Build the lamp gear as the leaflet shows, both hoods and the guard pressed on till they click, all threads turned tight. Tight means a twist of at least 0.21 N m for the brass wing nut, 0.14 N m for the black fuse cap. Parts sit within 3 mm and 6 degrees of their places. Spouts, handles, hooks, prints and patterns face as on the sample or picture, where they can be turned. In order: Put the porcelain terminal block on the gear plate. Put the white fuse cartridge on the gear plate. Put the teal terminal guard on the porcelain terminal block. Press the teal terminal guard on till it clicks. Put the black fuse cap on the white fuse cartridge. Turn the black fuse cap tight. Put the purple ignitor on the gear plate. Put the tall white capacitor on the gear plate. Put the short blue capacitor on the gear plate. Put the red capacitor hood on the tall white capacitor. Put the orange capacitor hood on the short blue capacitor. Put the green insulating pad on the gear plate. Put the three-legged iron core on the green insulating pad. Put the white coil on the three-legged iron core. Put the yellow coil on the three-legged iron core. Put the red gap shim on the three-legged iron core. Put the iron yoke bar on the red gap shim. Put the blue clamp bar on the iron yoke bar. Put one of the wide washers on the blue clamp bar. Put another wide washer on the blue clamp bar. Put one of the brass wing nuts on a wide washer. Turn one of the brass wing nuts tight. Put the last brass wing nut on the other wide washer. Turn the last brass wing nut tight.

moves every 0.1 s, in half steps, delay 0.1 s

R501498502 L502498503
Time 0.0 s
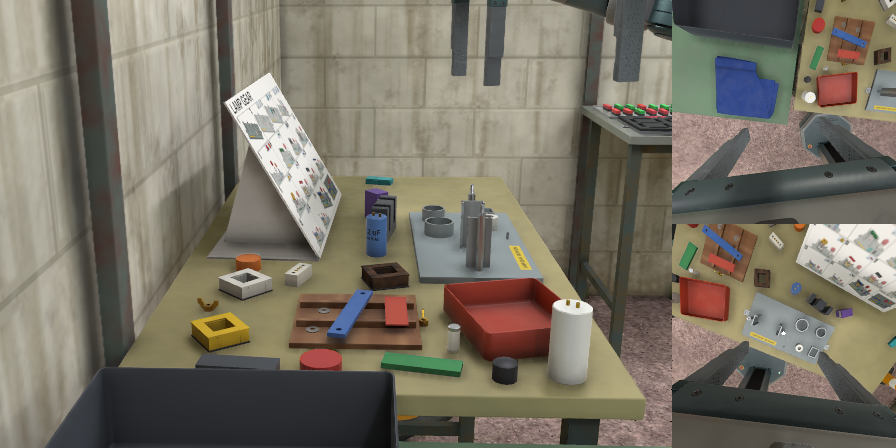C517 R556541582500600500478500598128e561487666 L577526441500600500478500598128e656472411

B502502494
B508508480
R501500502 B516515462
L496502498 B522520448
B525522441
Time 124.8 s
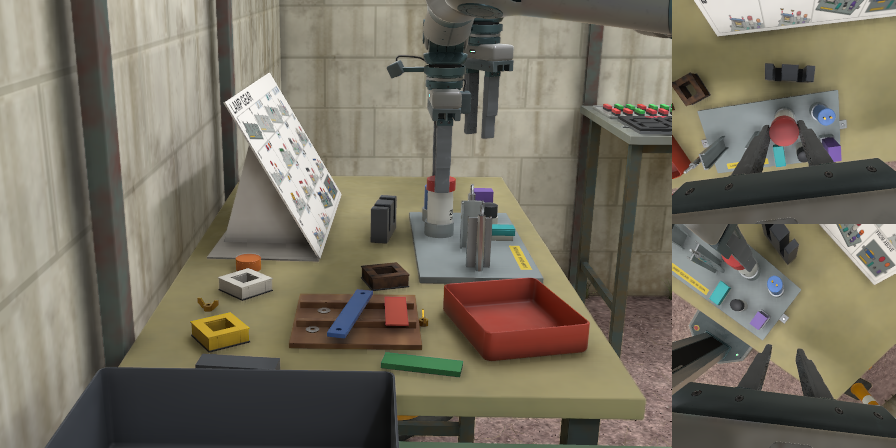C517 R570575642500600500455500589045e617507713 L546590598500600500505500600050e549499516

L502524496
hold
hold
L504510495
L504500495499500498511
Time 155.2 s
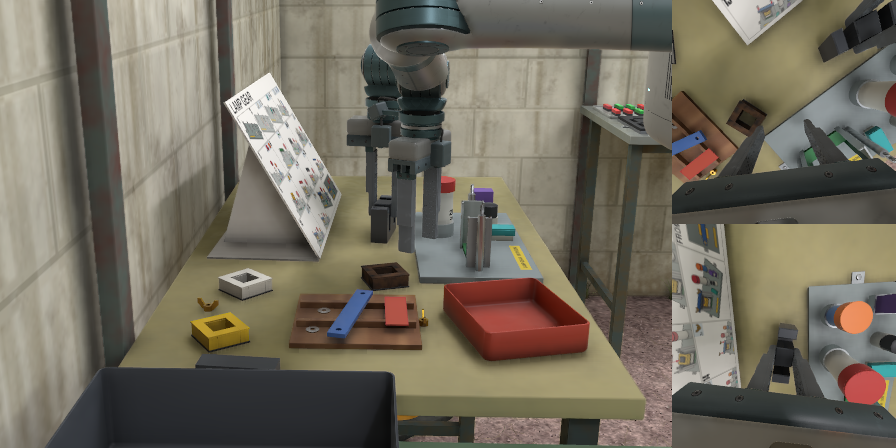C517 R522604605500600500597500475030e561518678 L531603558500600500547500588073e525507479

L426494474500408500500
L426494474500410500500
L427494476501410502500
L426494474499410503500
L426494474499408503500e502500487
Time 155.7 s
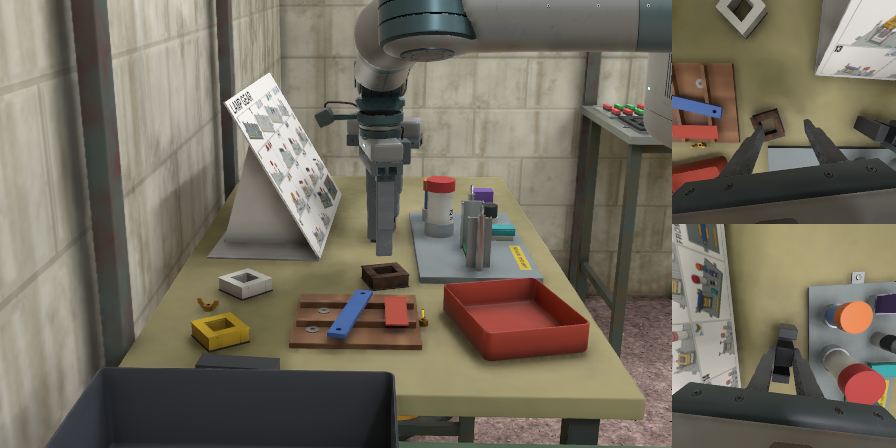C517 R522604605500600500597500475030e561517678 L516602553501600500482500598073e525508473

L426494474500408500500e501498495
L427494476500410500500
R502498499 L426494474501410502500
L427492476501410502500
L428494473501408502500
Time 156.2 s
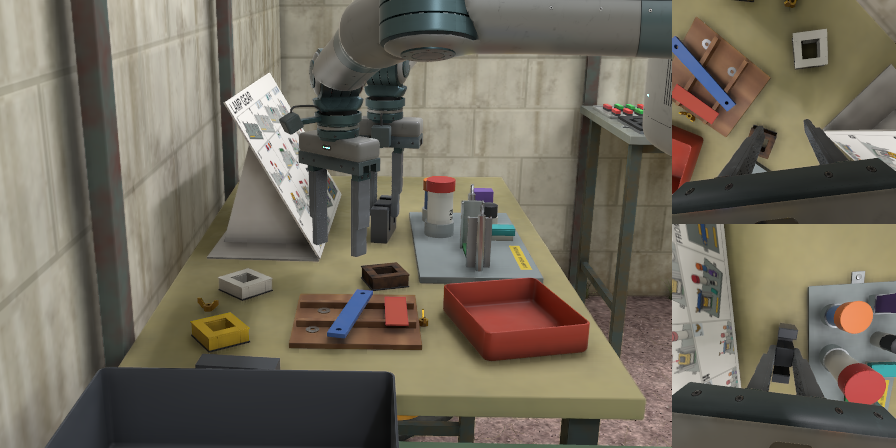C517 R522604605500600500597500475030e561519678 L500601548500600500425500566073e526508471

L426494474500408500500
L426494474500410500500
L427494476500410500500
L432494476499414503500
L452496482499438503500
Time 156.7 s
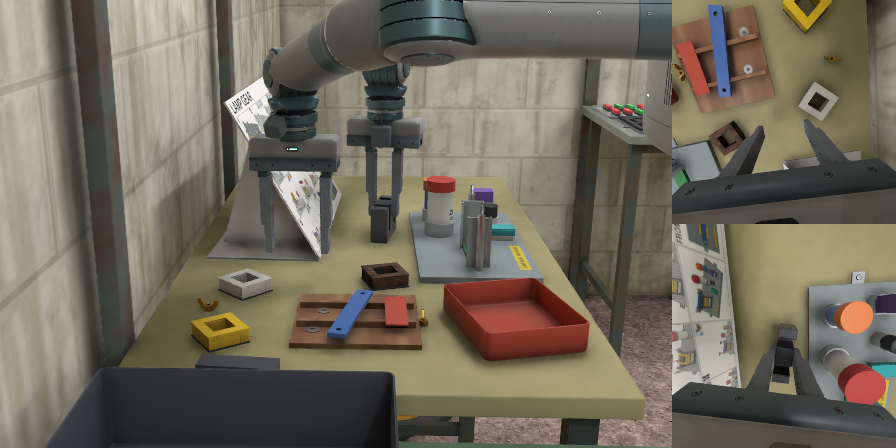C517 R522604605500600500597500476030e561519678 L482600542501600500400501499073e525509472

hold
hold
hold
hold
L476496491500470500500
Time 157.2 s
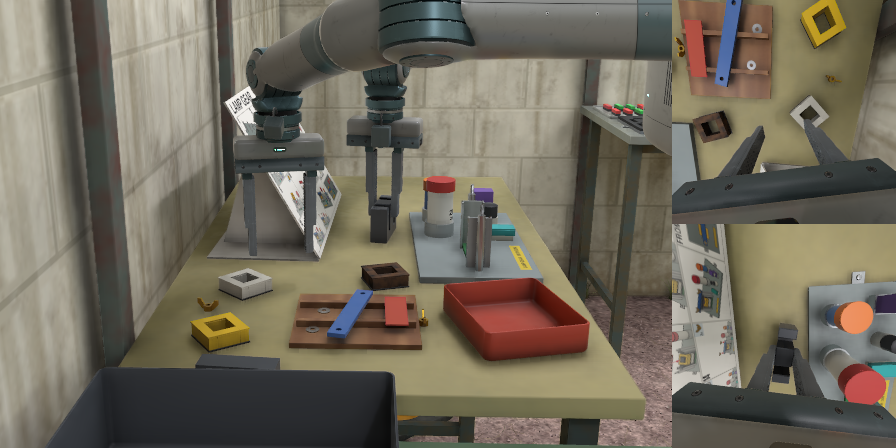C517 R522604605500600500597500475030e561519678 L479600541500600500401500485073e525509473

R503498498 L453494484500442500500
L438498479500424500500
L441502479501424502500
L453510484501434502500
L467516487501450502500
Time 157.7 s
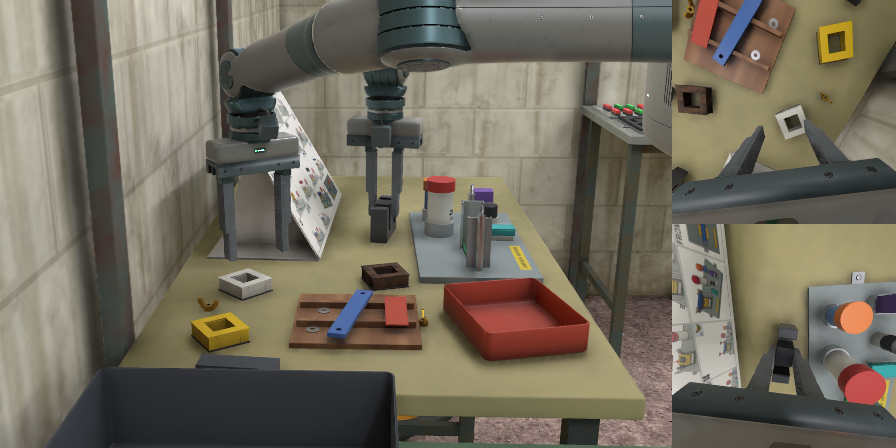C517 R522604605500600500597500475030e561518678 L468600538500600500418500442073e525512477

L480520491501468502500
R503494498 L491520493
R503480498 L498514497
R504460495500498500500
R508428486500496500500
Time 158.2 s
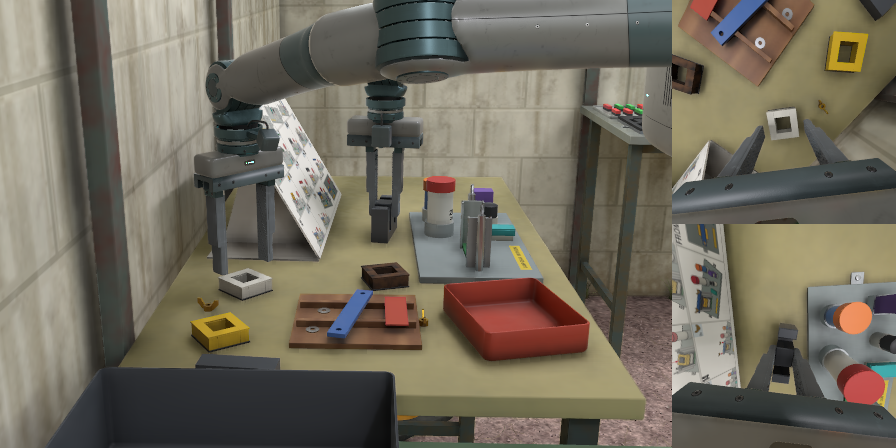C517 R522604605501600500597499475030e561518678 L465604537500600500427500431073e525514479

R517400474499492503500
R529376459499488503500
R538368447500484500500e481436481
R547374434500480500500e473432467
R557388424500480500500e467436457
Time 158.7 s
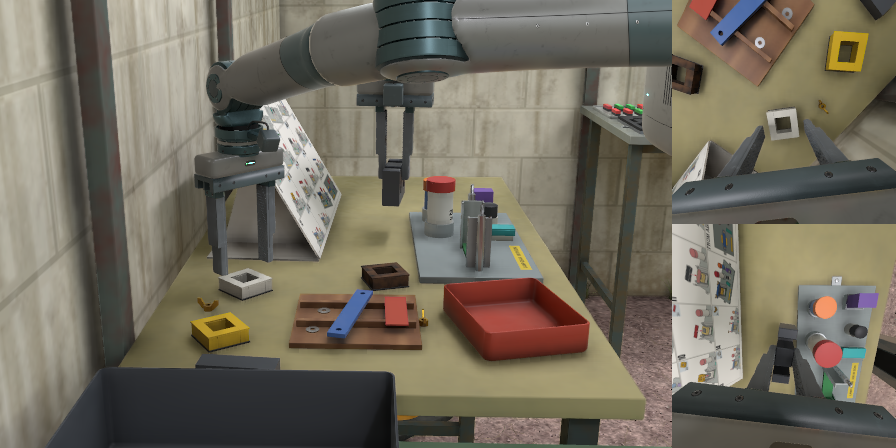C517 R528580597500600500599500484030e559506676 L465604537500600500427500431073e525514479

R572414415500484500500e462446448
R586436406500490500500e455456436
R596462400500492500500e447468424
R600482398e442478411
R594498404500494500500e443488408
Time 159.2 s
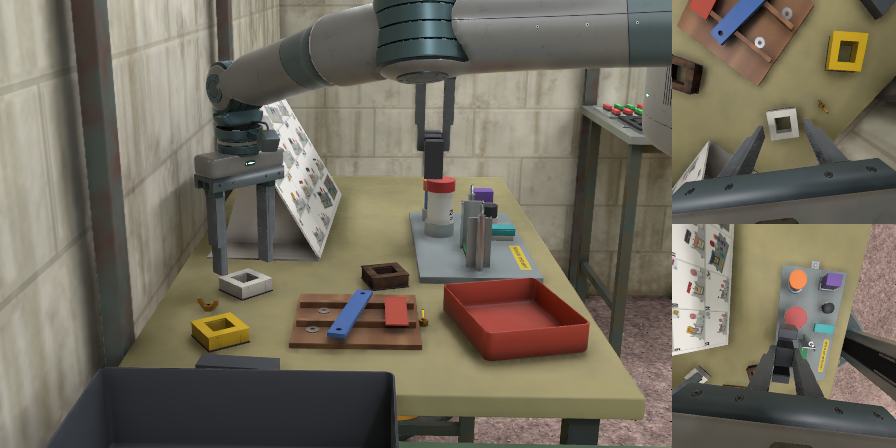C517 R543569580500600500600500493030e552498666 L465604537500600500427500432073e525514479

R582512416e447500413 L503498498
R561528438499496498500e460514430
R542540458e471530452
R523538477e483534475
R513530490e492528486
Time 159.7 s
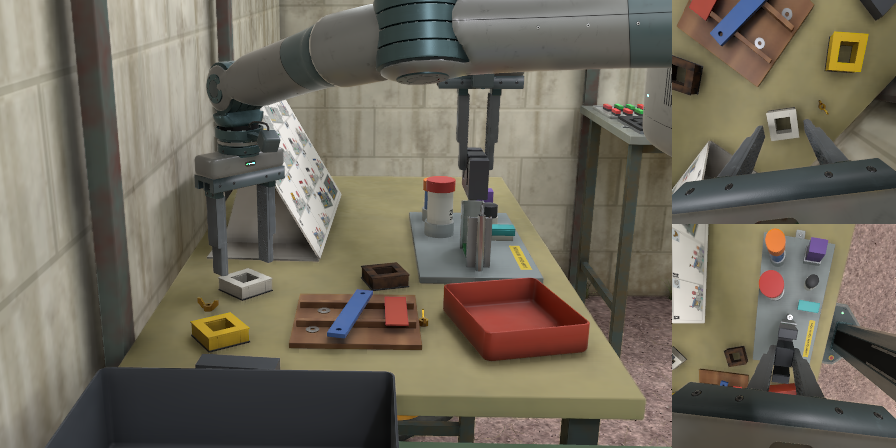C517 R557576566500600500600500495030e541500648 L465604537500600501427500432073e525515479

R505514497e498514497
Re501504502
hold
hold
hold
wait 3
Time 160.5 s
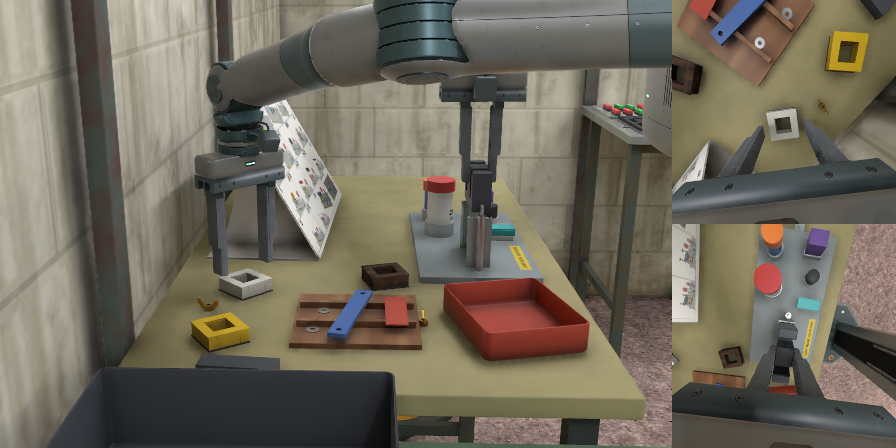C517 R557579566501600500600499495030e540502648 L465604537500600500427500432073e525515479

L504496500
hold
hold
L503498501
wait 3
R503494501501498502500
R503496501
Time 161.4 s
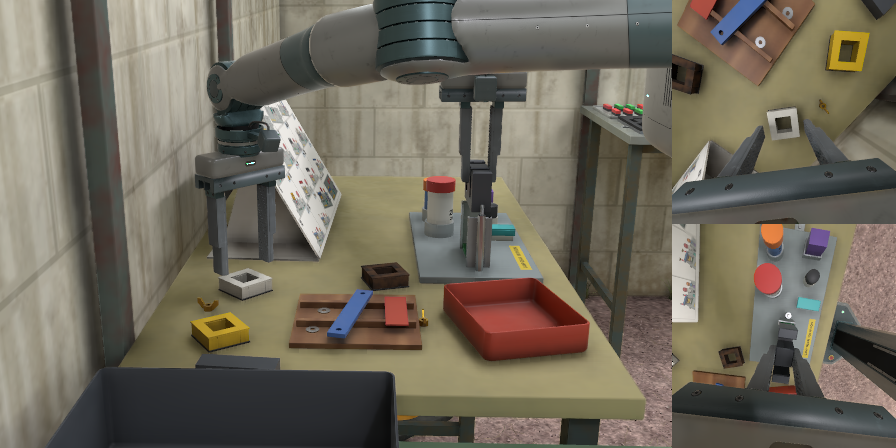C517 R557579566500600500600500495030e540502648 L465604537500600500427500432073e525515479

R503500501
R502502499
R502506499
R503506498
R503508498
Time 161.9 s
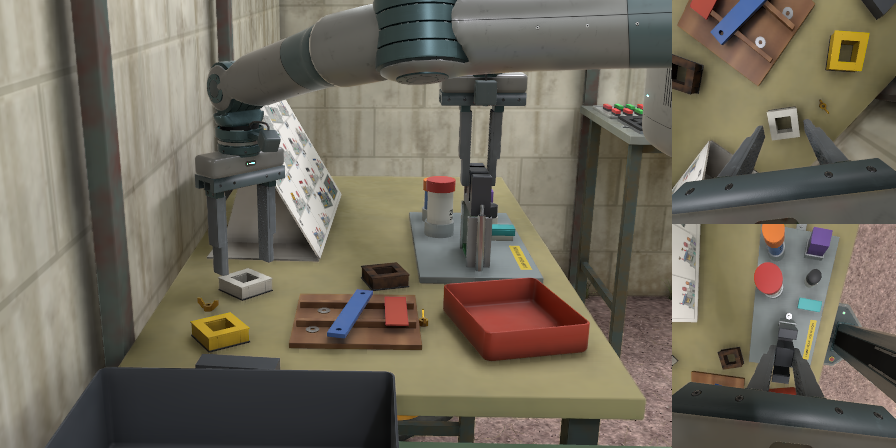C517 R557581566500600500600500496030e540503648 L465604537500600500427500432073e525515479

R503506498
R503506498
R502506499
R503506501
R503508501
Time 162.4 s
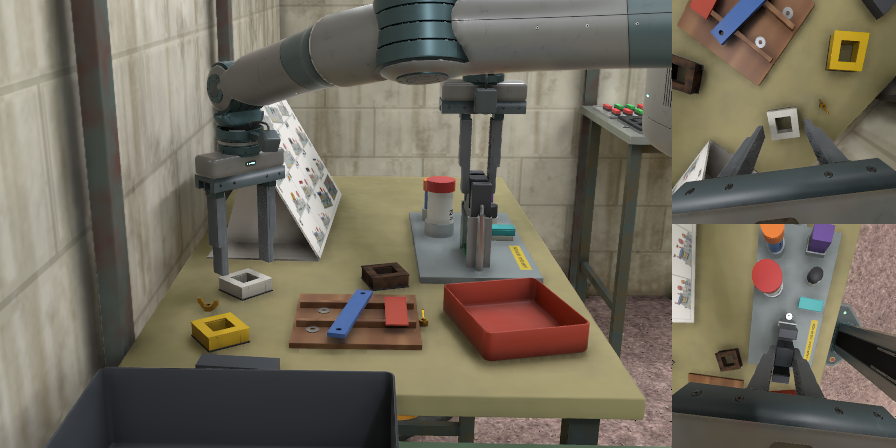C517 R557584566500600500600500496030e540506647 L465604537500600500427500432073e525515479

R504508500
R503508498
R503506498
R503506498
R502506499
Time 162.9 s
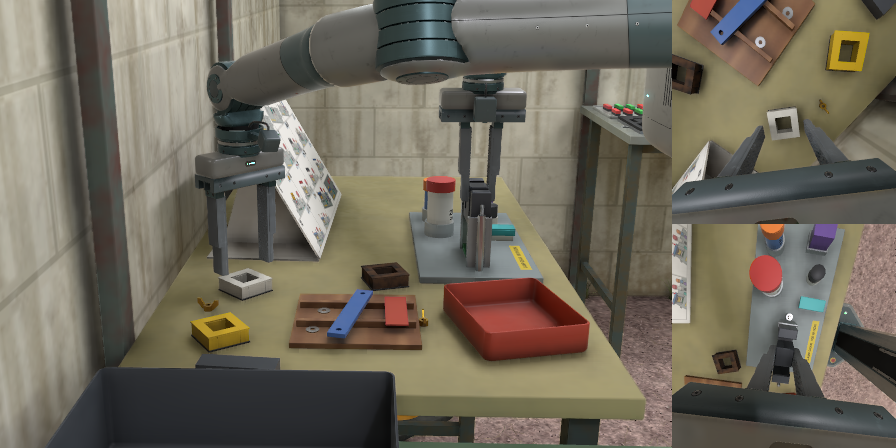C517 R557587566500600500600500496030e540509647 L465605537500600500427500432073e525515479

R502506499
R502506499
R503506498
R503508498
R504508500e501504497
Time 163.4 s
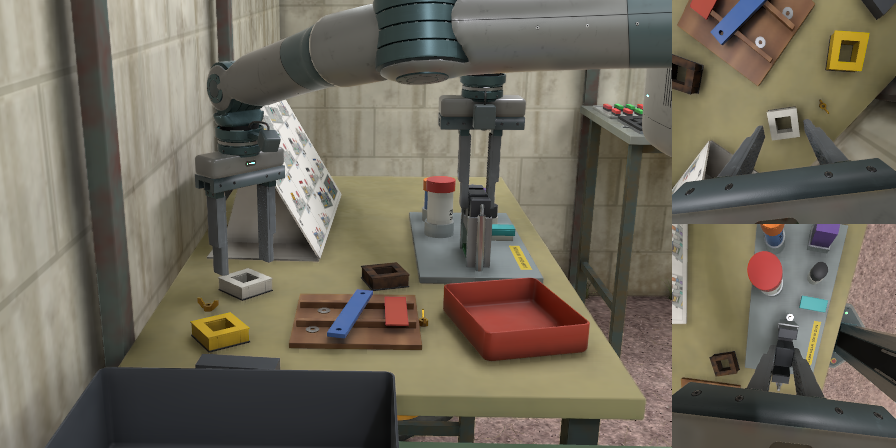C517 R557590566500600500600500496030e539511647 L465604537500600500427500432073e525515479

R503508501e499508498
R503506501e500506500
R502506499e500506500
R503506498e501506502
R503506498e501504497
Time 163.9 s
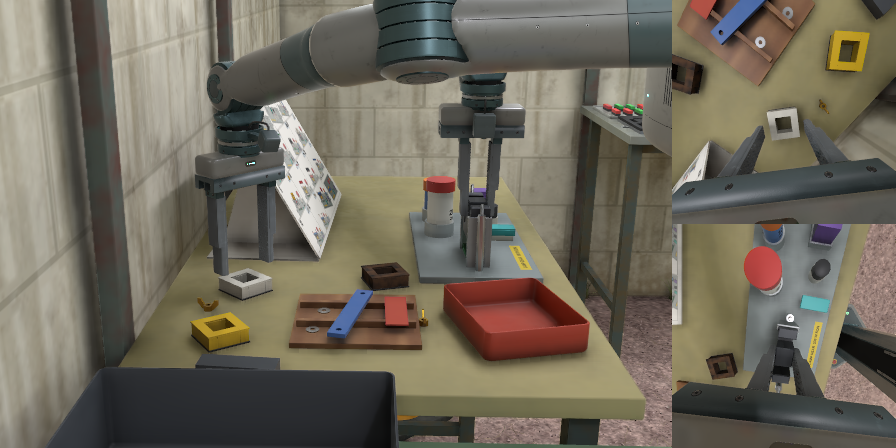C517 R557593566500600500600500496030e539513647 L465605537500600500427500432073e525515479

R503506501
R503506501
R503508501
R503508498
R503508498
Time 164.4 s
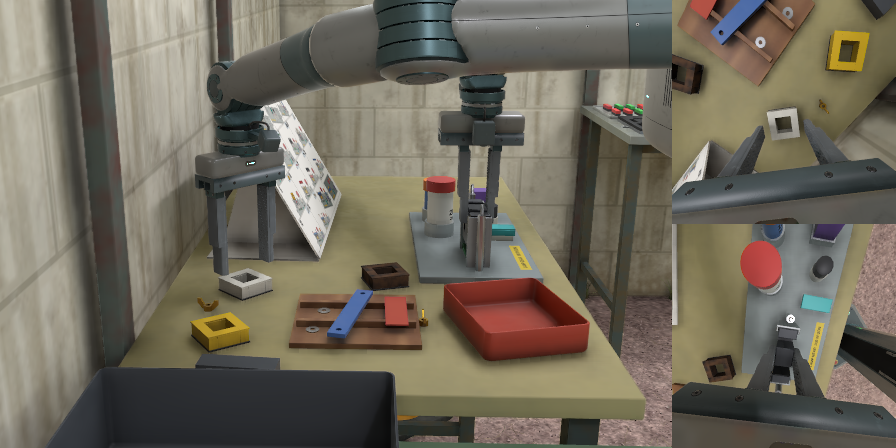C517 R557596566500600500600500496030e539515647 L465604537500600500427500432073e525515479

R503506498
R502506499
R502504499
hold
hold
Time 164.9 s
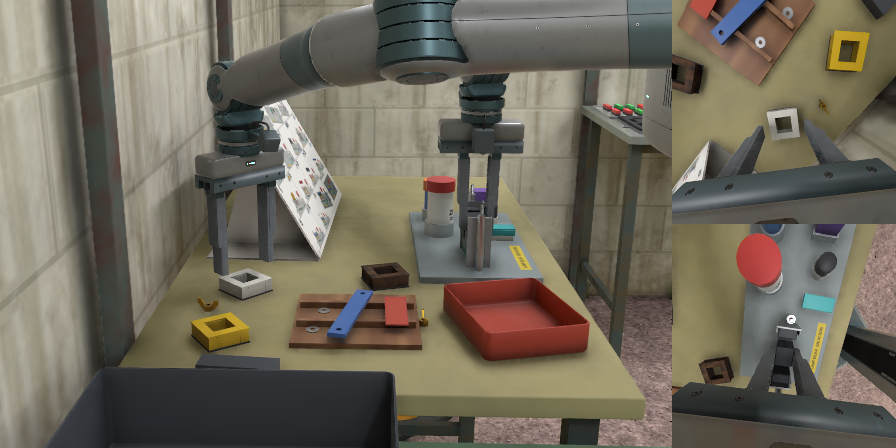C517 R557599566500600500600500496030e539517647 L465604537500600500427500432073e525515479

hold
R504500500
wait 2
R503496501503500501500
R503492501504500500500
R504488502
R503490501504500500500
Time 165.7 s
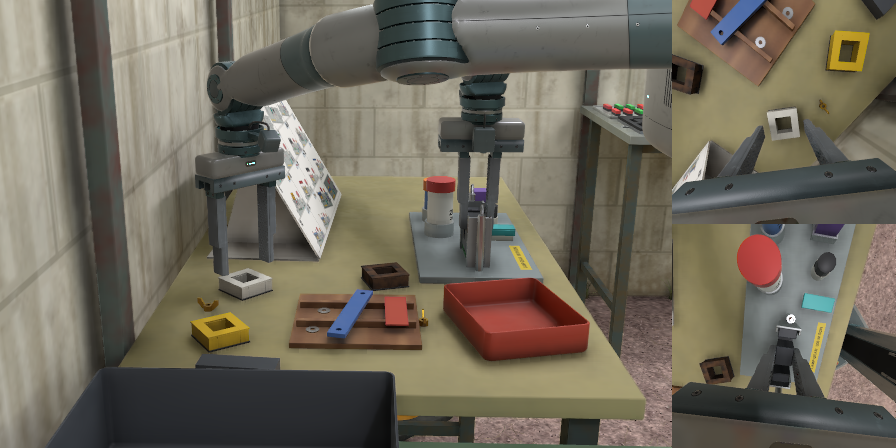C517 R557598566500600500600500496030e539517647 L465605537500600500427500432073e525515479

R503492501 L503496498
R503494501
R503496501
hold
R503498501
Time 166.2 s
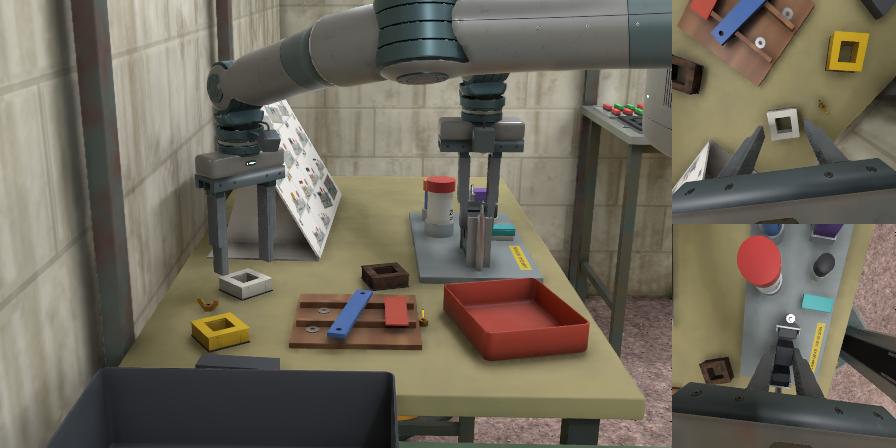C517 R557598566500600501600500496030e539517646 L465604537500600501427500432073e525515479

R503500501
hold
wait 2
R503496501
R503490501
R503488501
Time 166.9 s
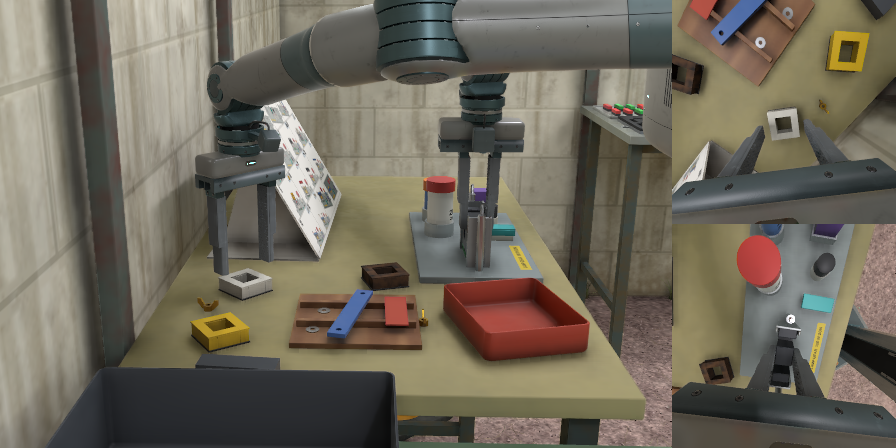C517 R557598566500600501600500496030e539517647 L465604537500600500427500432073e525515479

hold
R501492502
hold
R501496502
hold
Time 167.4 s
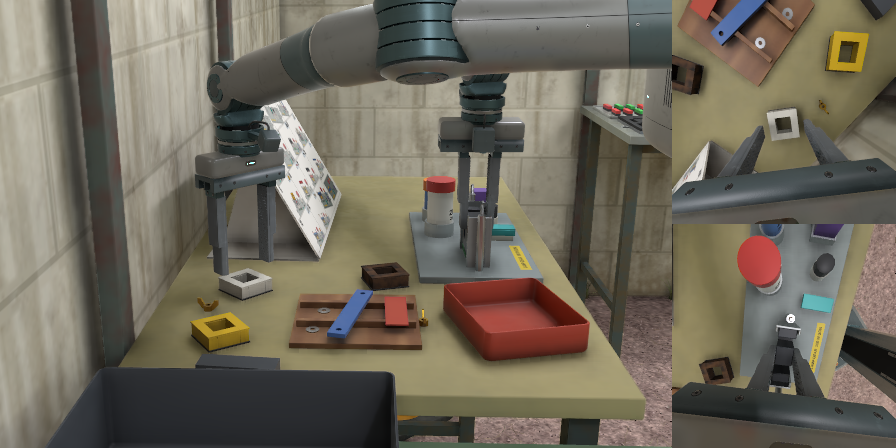C517 R557598566500600501600500496030e539517646 L465604537500600501427500432073e525515479

R501498502
hold
R503500501
hold
hold
L503510501
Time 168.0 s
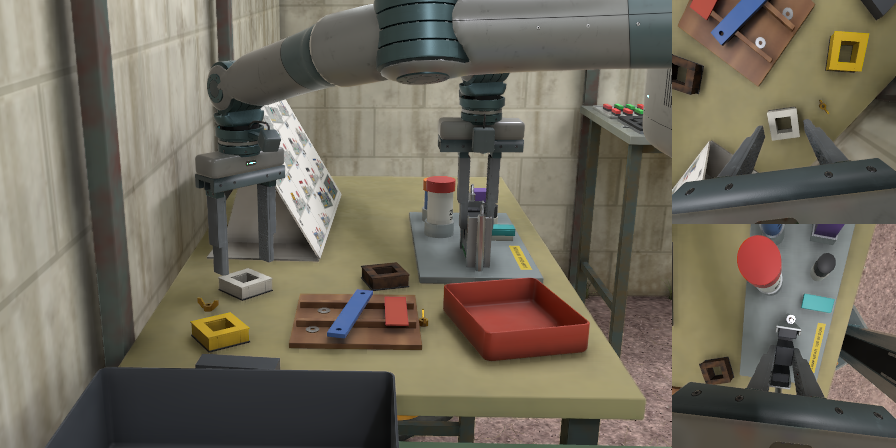C517 R557598566500600501600500496030e539517647 L465604537500600500427500432073e525515479

L504524500
L504536500497502499500
L503538498
L503530501
L502520499
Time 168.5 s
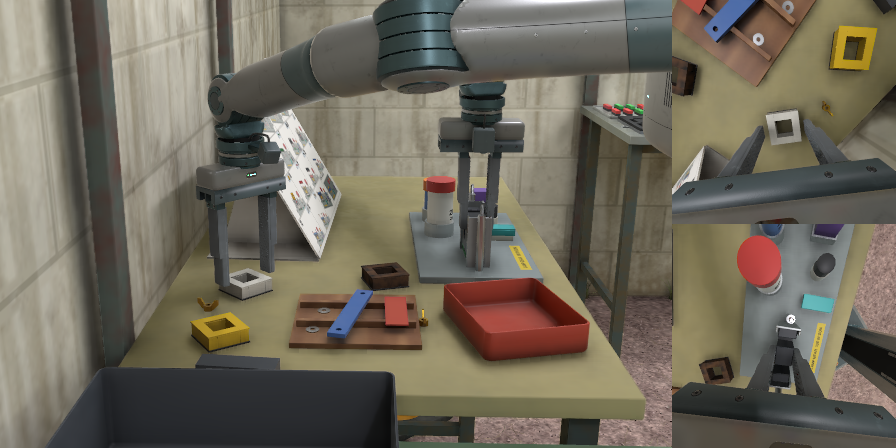C517 R557598566500600501600500496030e539517646 L466610538500600500427500432073e525518481

hold
L502502499
hold
L503498501501500502480
hold
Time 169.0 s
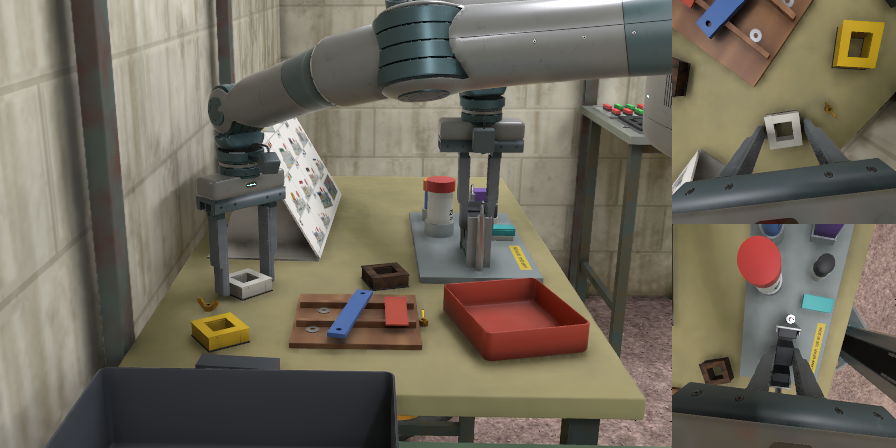C517 R557598566500600501600500496030e539517646 L465613537500600499427500432073e525520481

hold
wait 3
R503496501
R503498501500498500510
hold
hold
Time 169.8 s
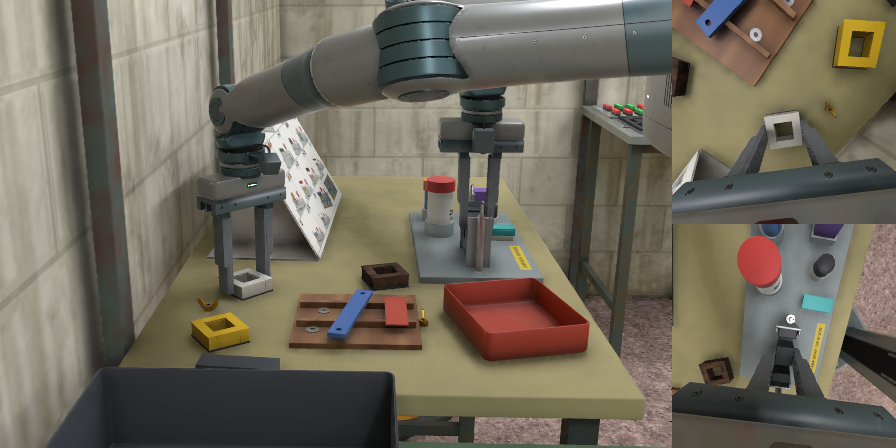C517 R557598566500600502600500496032e539517646 L466613538500600500427500432058e525520481

hold
R502494499
R501480497
R500462500
R501442506
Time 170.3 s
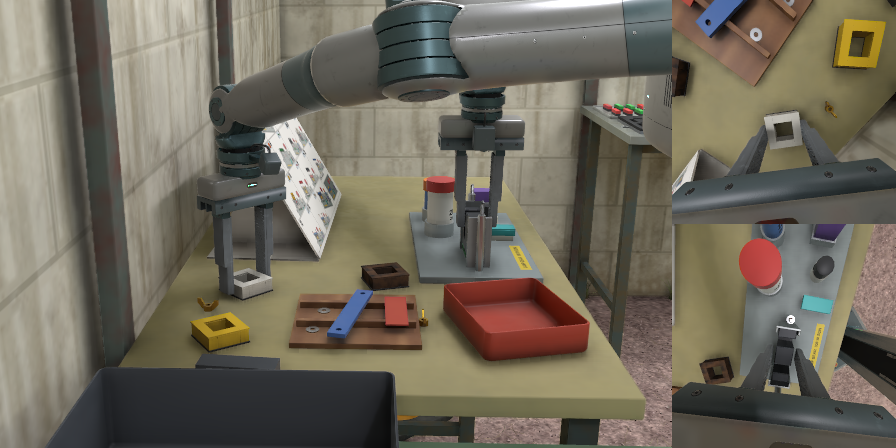C517 R557596566500600502600500497040e539515646 L466613538500600500427500432058e525520481

R500428519e513442522
R498424548
R494430579
R492444610
R490456630e599476641
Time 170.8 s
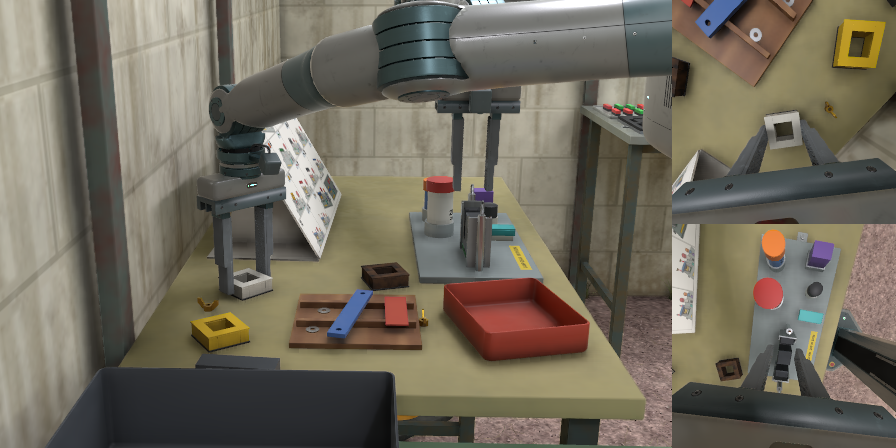C517 R556583575500600502600500497040e543506654 L466613538500600500427500432058e525520481

R490466639e613486642
R489470640500500500500e625490635
R489474640e634500629
R487474638500500500500e638502613
R487474638500502500500e634510595
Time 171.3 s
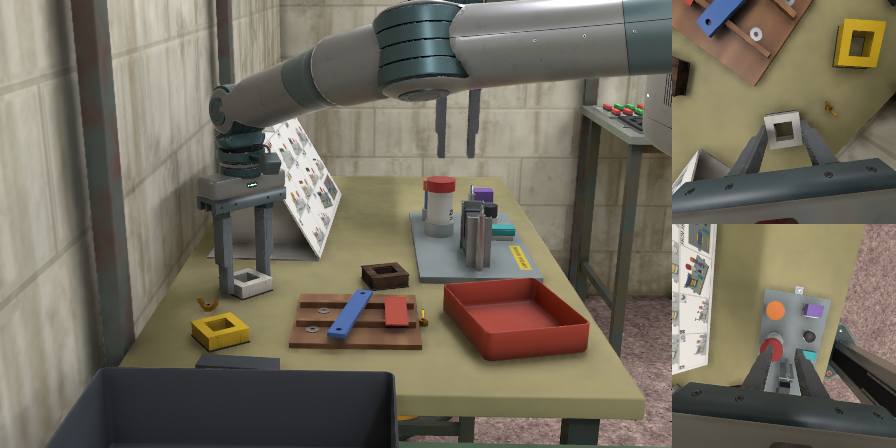C517 R553576604500600500600500497040e567502684 L466613538500600500427499432058e525520481

R490476630e628510581
R489484614500500500500e610512562
R493496593 L502498496
R495506561
R497512534 L502494496
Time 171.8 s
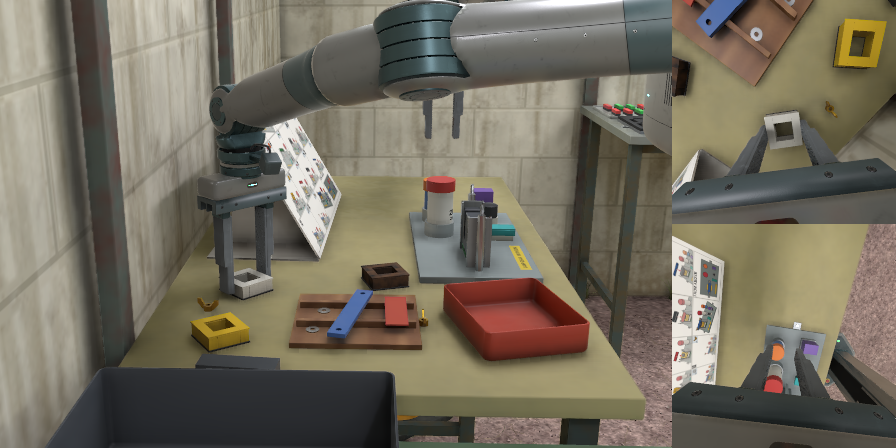C517 R550573629500600499600500496040e593504701 L466613538500600500427499432058e525520481

R499510514 L502482496
L508464498502500499500
L525450499502504499500
R503498498 L542446500502508499500
L540460501
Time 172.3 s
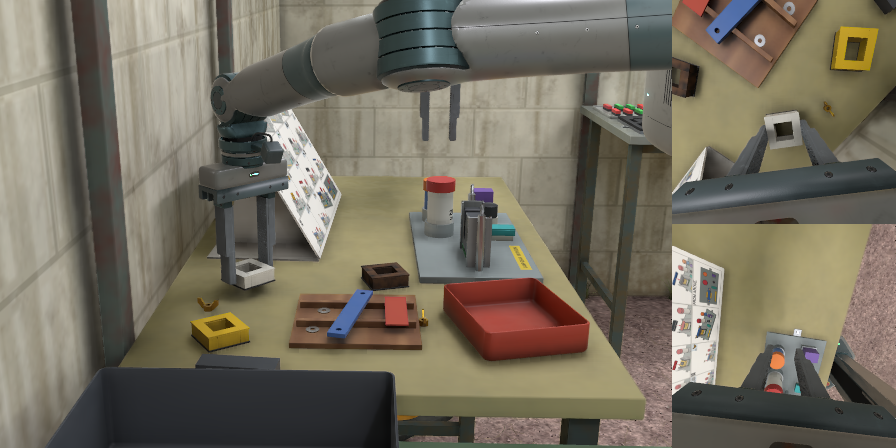C517 R549575632500600500600500497040e597506703 L469607538500600500425500434058e525515477

hold
L511490498
hold
hold
hold
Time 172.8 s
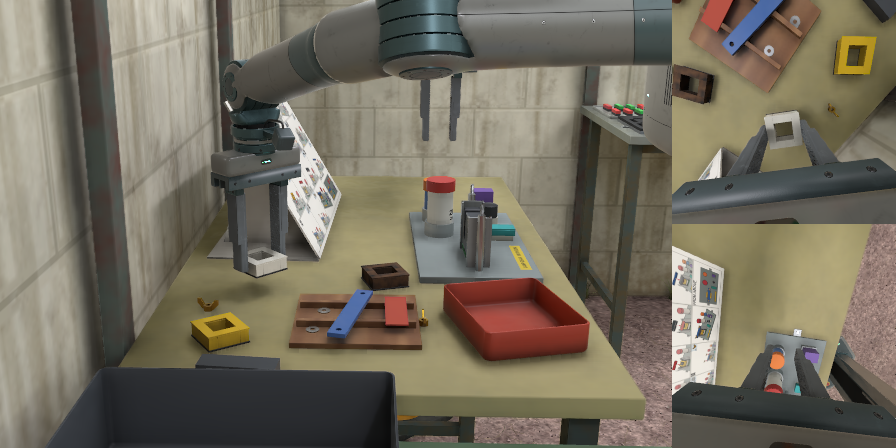C517 R549575632500600500600500497040e597506702 L471604538500600500424500435058e525513475

L544484504498508501500
L586474511498518501500
L618464522498526501500e505452466
L630462529500528500500
L630462538501530497500
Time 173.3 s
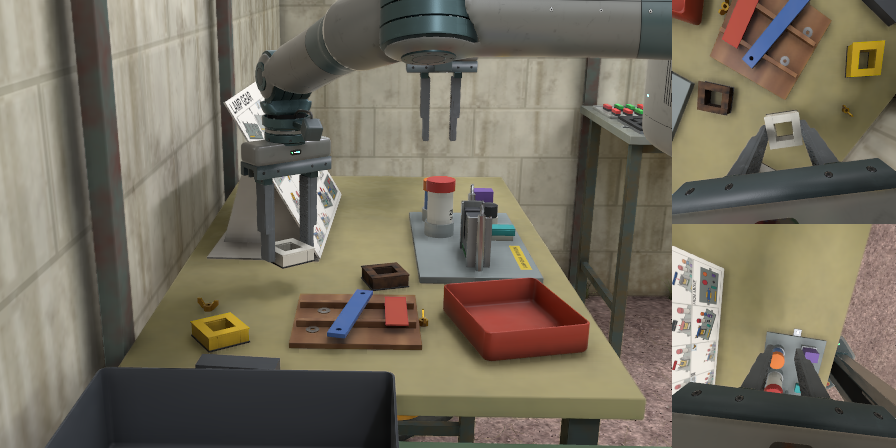C517 R550575632500600500600500497040e597506703 L487600541499600500417499445058e526506469

L631462543501532497500
R501498497 L628464546501534497500
L629462548499534498500
L629462548499534498500
L629460548499534498500e500464539
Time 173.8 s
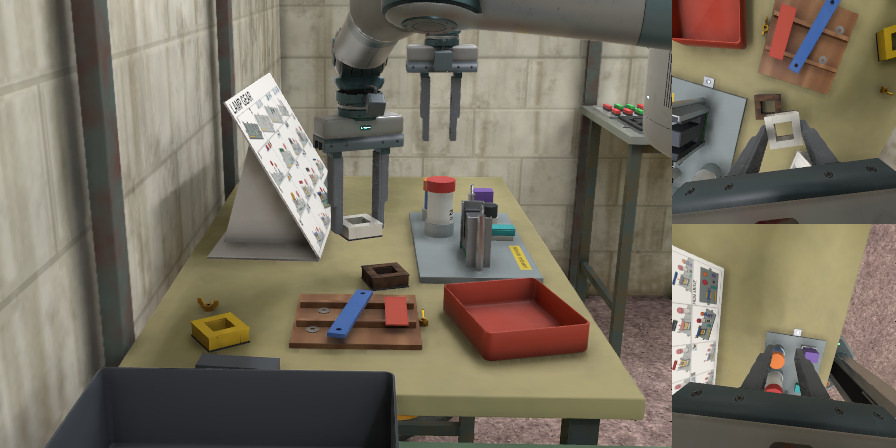C517 R549575632500600500600500497040e597506702 L511593550499600500407499464058e526500470

L630460545501534497500
L630462545501534497500
L631466543499534498500
L630472541500534500500
L622482536500530500500
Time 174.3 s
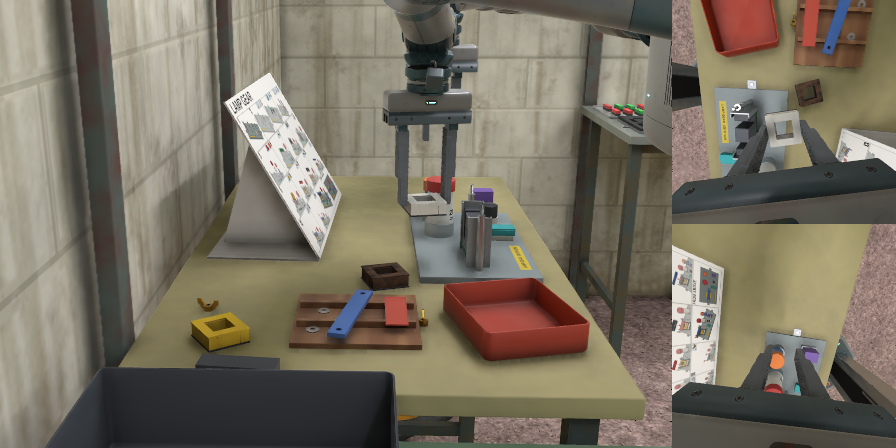C517 R550575632500600500600500497040e597506702 L538586561500600499401500488058e527493479

L608492528502526499500
L584510519501520497500e501504548
L558524512501514497500
L533530504
L516526500
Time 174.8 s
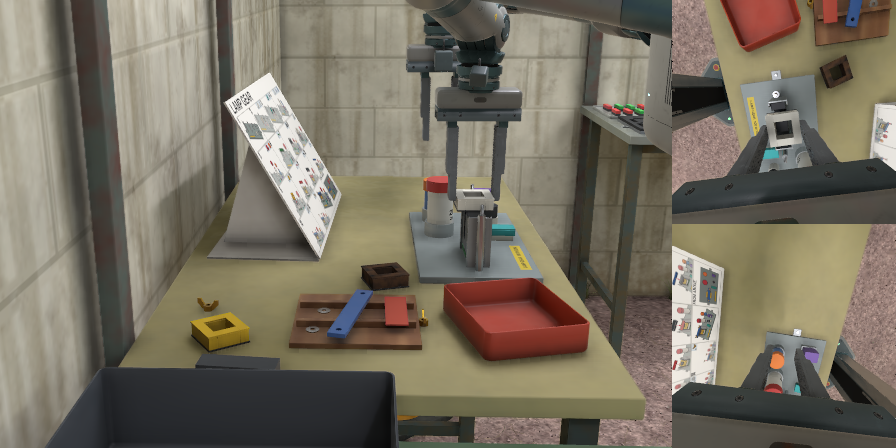C517 R550575632500600500600500497040e597506702 L556587566500600500400500504058e527492491

L506516499
hold
hold
hold
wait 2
L502500496501500502500
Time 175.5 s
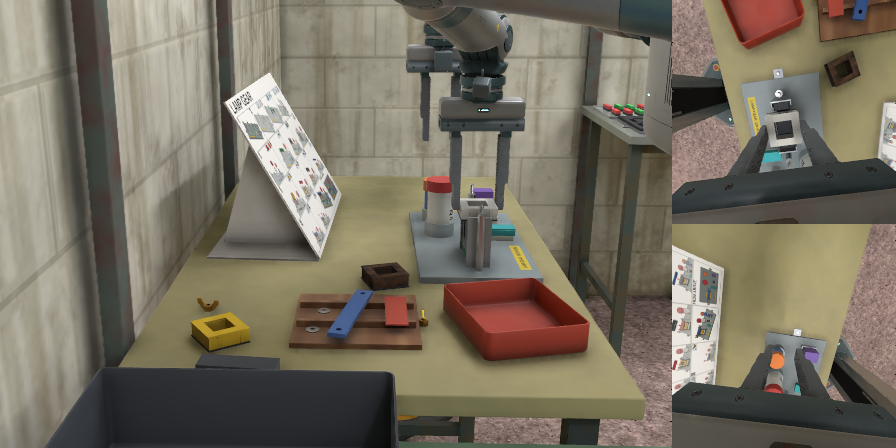C517 R550575632500600500600500497040e597506702 L557590566500600500400500504058e527495492

L501502495
L501508495
L501510495
L502512496
L502512496
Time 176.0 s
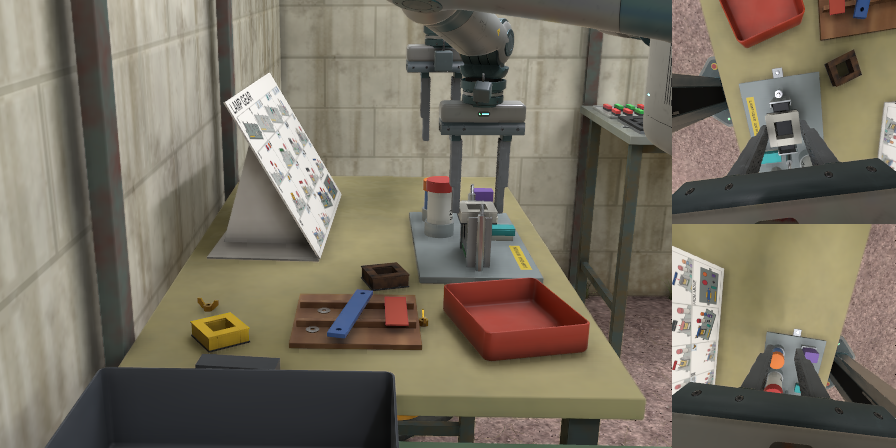C517 R550575632500600500600500497040e597506702 L557592566500600501400500504058e526496492

L502512496
L501512495
L501512495
L501512495
L501514495
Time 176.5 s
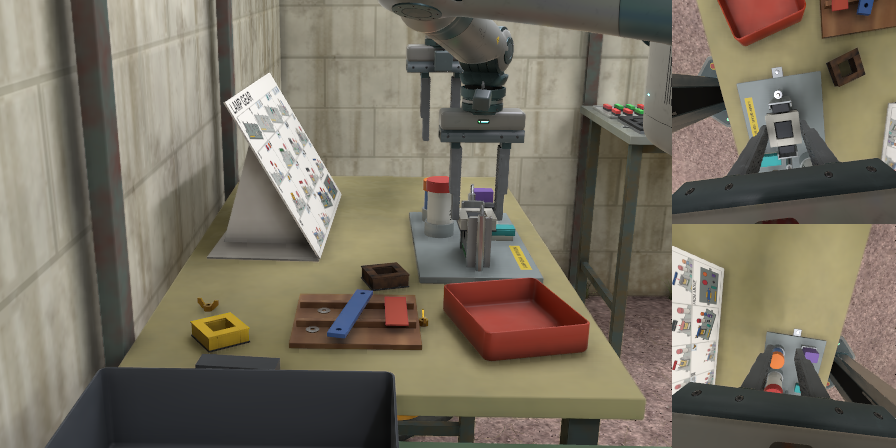C517 R550575632500600500600500497040e597506702 L557595566500600501400500504058e526498492

L502514496
L502514496
L502512496
L502512496
L502512496
